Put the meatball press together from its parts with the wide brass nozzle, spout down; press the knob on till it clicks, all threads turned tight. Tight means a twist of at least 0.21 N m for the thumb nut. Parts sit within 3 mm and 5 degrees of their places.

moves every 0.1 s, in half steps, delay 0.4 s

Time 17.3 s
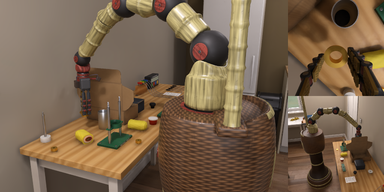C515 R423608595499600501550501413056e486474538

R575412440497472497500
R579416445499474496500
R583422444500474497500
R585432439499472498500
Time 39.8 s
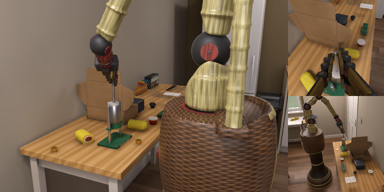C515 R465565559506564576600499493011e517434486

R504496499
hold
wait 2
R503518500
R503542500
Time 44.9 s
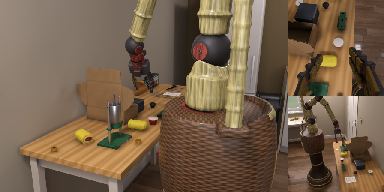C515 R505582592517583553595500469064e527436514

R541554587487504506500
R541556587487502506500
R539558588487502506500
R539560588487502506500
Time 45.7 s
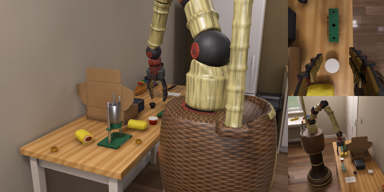C515 R524607631511596524592499460064e533456559

R521542545481500509500
R514530525482500507500
R505512509490502506500
R503500500
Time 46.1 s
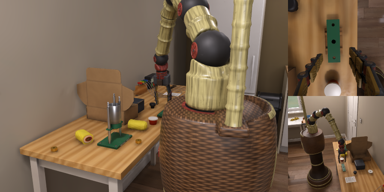C515 R532622651504600509591500459064e540476574

hold
hold
hold
hold
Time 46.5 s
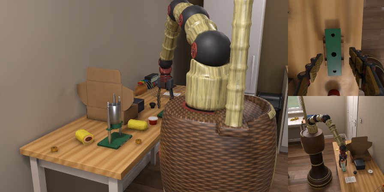C515 R533627655500600499591500458064e543486578

R500498497
hold
hold
hold
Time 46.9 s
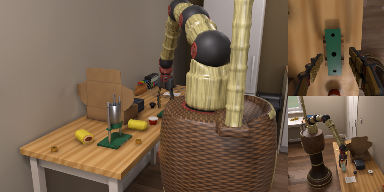C515 R533627655500600500591500458064e543486578

R495508497
R490520498500500500466
R492526497
R499522498
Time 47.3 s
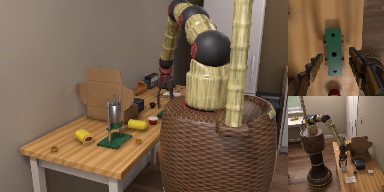C515 R533627655500600500591500458064e543486578

R503512497
R503500497
hold
hold
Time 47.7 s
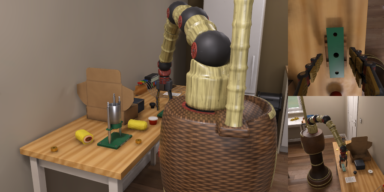C515 R531632655500600499591500458064e541490579

hold
hold
hold
hold
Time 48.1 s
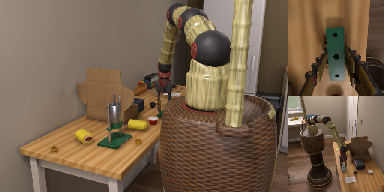C515 R532633655500600500591500458040e541490580

hold
R502494496
hold
hold
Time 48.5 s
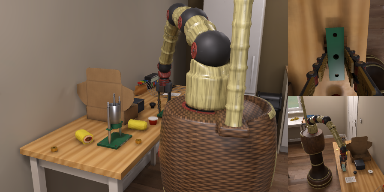C515 R531633655500600500591500458039e541490580

hold
R502470499
R499442493
R489422469
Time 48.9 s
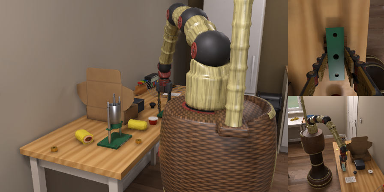C515 R532633655500600500591500458039e541490579

R479420439
R470416420500500500500
R465416414
R465420411
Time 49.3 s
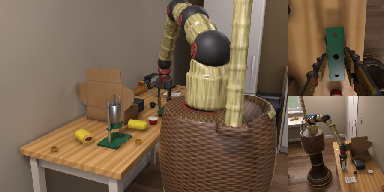C515 R531624652500600500591500458039e541481576

R466424413
R468424411
R465424408
R461426407497500500500
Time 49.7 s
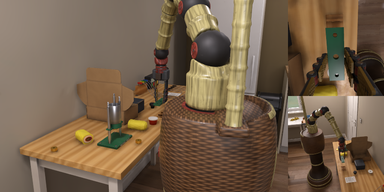C515 R523606635500600501591501458039e537460564

R459432404
R453440403
R447446403
R443452404
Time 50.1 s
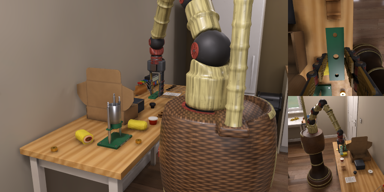C515 R514589613500600501591500458039e534443548

R440456404
R436458402
R435460400
R433464402
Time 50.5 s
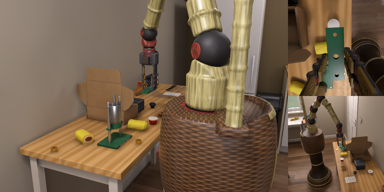C515 R504580595501600501591500458039e531431532

R433468405
R434472412
R439476423
R449484444
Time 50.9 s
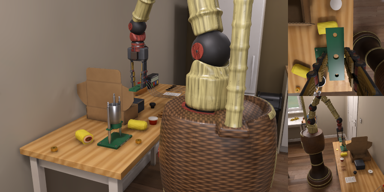C515 R488571572501600501591499458039e528424516

R461490465
R480494483
hold
R502496499
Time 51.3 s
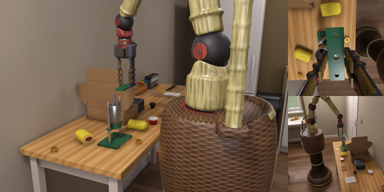C515 R476567558501600501591499458039e525421507

R502496499
R499498498
R486504502
R471508506
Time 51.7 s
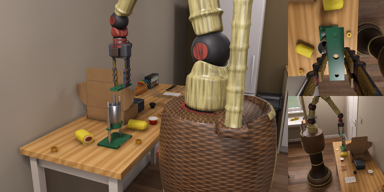C515 R475567557501600500591499458039e524421506

R463512509
R464514510498500501500
R474520507
R487522503
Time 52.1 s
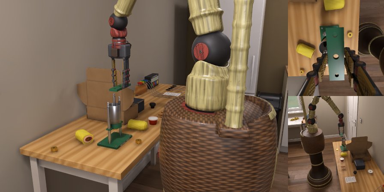C515 R470569559501600500591499458039e521422508

R497522500
R502520496
R502510496
hold
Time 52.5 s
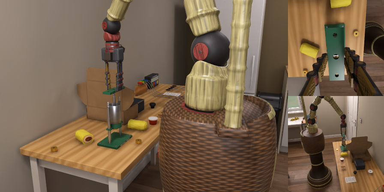C515 R465574561501600499591499458039e515426512

R502496499
hold
hold
hold
